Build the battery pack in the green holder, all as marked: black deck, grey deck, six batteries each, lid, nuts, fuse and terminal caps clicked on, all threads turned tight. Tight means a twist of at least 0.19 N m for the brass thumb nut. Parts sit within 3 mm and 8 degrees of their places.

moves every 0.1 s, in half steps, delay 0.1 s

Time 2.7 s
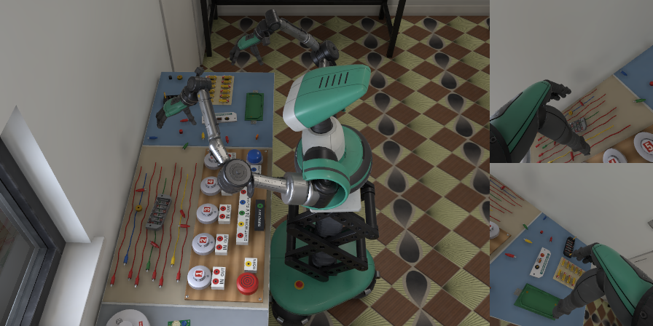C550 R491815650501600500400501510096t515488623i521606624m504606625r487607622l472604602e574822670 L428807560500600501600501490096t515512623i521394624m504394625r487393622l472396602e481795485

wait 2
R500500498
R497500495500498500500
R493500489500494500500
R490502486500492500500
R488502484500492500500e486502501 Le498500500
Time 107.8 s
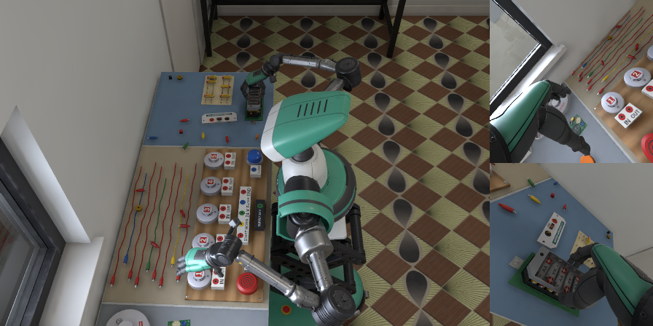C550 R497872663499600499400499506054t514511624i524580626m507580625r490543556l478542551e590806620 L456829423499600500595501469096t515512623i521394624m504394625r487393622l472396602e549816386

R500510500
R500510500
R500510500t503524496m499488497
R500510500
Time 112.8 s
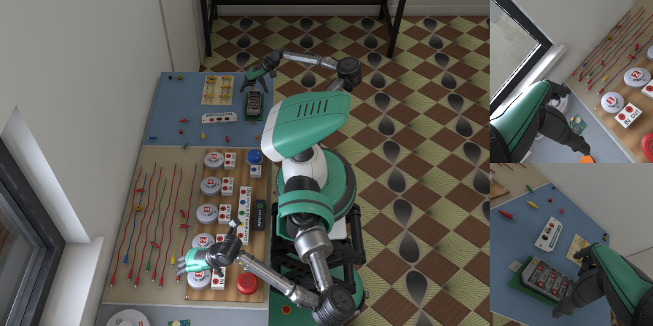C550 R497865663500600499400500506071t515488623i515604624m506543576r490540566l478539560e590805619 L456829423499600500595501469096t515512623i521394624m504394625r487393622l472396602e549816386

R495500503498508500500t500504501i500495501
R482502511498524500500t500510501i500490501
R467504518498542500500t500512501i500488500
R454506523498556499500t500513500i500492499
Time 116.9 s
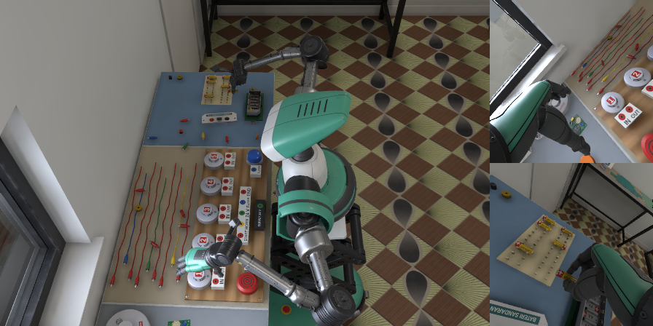C550 R476870670486599493505508600001t515535623i516559624m506544565r490540558l479540553e559787631 L456829423499600500595501469096t515512623i521394624m504394625r487393622l472396602e549816386

R582498433484500510500t502512496i502489496m500501498r500501499l500501499
R572502441486500510500e577490442
R557508453489500507500e570512458
R536524469493498504500i501489496r499501499e541518482
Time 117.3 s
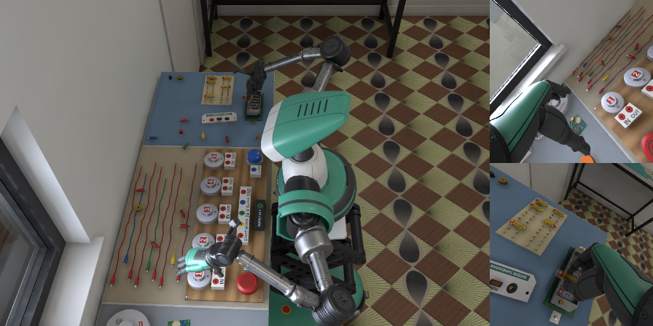C550 R493868656478596483504519598002t515535623i517559624m506544563r490541557l478541551e576780618 L456829423499600500595501469096t515512623i521394624m504394625r487393622l472396602e549816386

R519534483494498501500e514512497
R507524494
hold
hold
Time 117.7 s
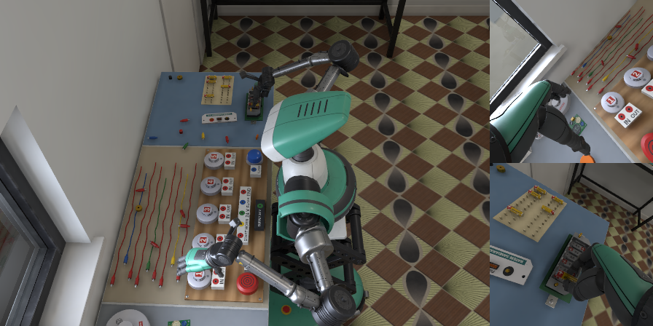C550 R498873651476595479503523597002t515535623i516559624m506545563r490542556l478541551e582783616 L456829423499600500595501469096t515512623i521394624m504394625r487393622l472396602e549817386

hold
hold
hold
R500500502
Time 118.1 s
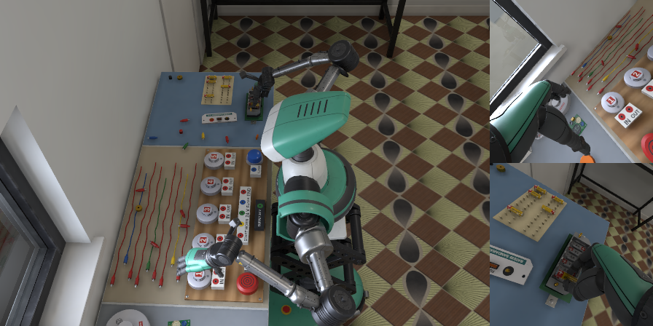C550 R498873651476595479503523597002t515535623i516559624m506545563r490542556l478541551e582783616 L456829423499600500595501469096t515512623i521394624m504394625r487393622l472396602e549817386

R500500502
hold
hold
R498510500500504500500
R496518499500506500500
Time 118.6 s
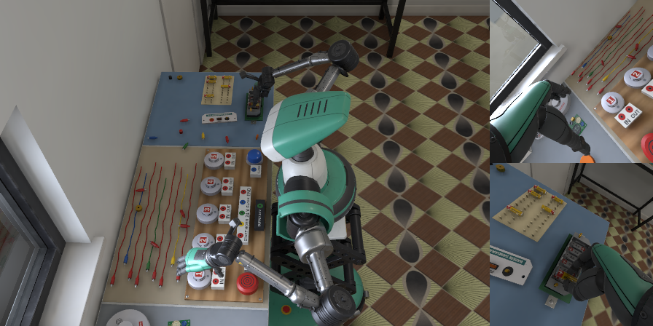C550 R498873651476595479503523597002t515535623i516559624m506545563r490542556l478541551e582783616 L456829423499600500595501469096t515512623i521394624m504394625r487393622l472396602e549817386

R496522499
R498518499500502500500
hold
hold
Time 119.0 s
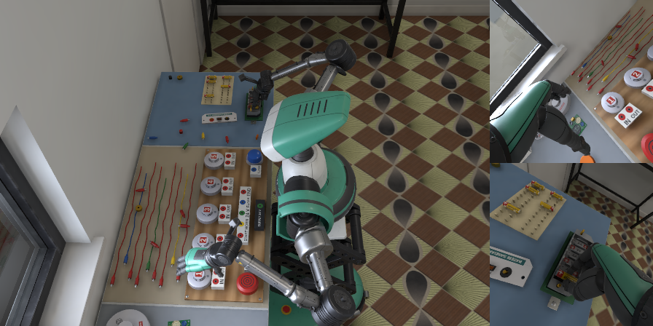C550 R497877651476595479506523597002t515535623i516559624m506545563r490542556l478541551e580784618 L456829423499600500595501469096t515512623i521394624m504394625r487393622l472396602e549817386

hold
hold
R498504500t501506498i501494498
Rt500499500i500499500
Ri500501500
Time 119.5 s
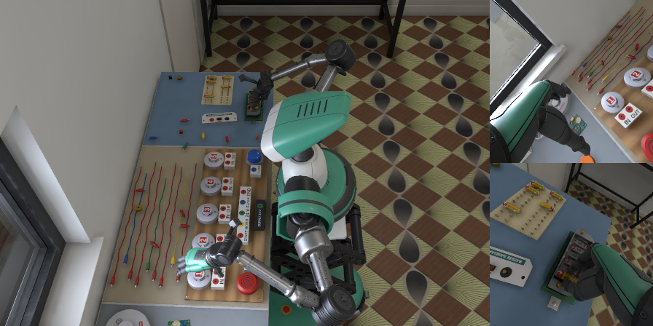C550 R497877651476595479506523597002t515535623i516559624m506545563r490542556l478541551e579784618 L456829423499600500595501469096t515512623i521394624m504394625r487393622l472396602e549817386

R500502500
R500496498
R498488499501500496500
R496482501508496473500
